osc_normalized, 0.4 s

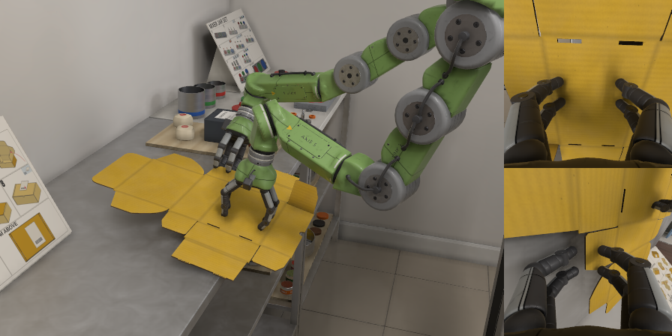R 669 -177 35, 17 64 -75, -14 77 62, 30, tips 18 -23 147, 18 22 146, -18 23 146, -18 -23 146. L 529 45 23, 19 0 -98, 98 1 19, 77, tips 18 48 147, 18 -44 147, -18 -45 147, -18 54 146. Base. Camera 114 1332 720, 28 -88 -39, -95 -31 3

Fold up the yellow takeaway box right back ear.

[-0.001, 0.217, 0.127, -0.177, 0.005, -0.039, 0.53, 0.000, 0.000, 0.000, 0.000, 0.000, 0.000, 0.000, 0.000, 0.000, 0.000, 0.000, 0.000, 0.026, 0.000, -0.059, 0.004, 0.200, -0.002, -0.01, 0.000, 0.000, 0.000, 0.000, -0.015, 0.001, 0.000, -0.018, -0.003, 0.000, -0.029, 0.001, 0.000, 0.000, 0.000]
